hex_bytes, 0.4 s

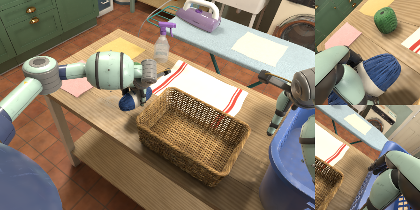R 329 430 381, 0 100 0, 57 0 82, 96, tips 15 -12 123, 21 106 124, 4 106 125, -13 107 122. L -37 689 666, 7 99 -9, 63 -11 -76, 52, tips 16 -16 124, 21 -83 125, 4 -83 125, -12 -84 122. Camera 772, 5 73 68, 100 -7 0

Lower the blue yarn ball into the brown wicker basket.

8008008008008008000008008008008008008008008008008008008007FC8703538037DA95A9CB7E294484B80872B8247FD77F8177F87E5801
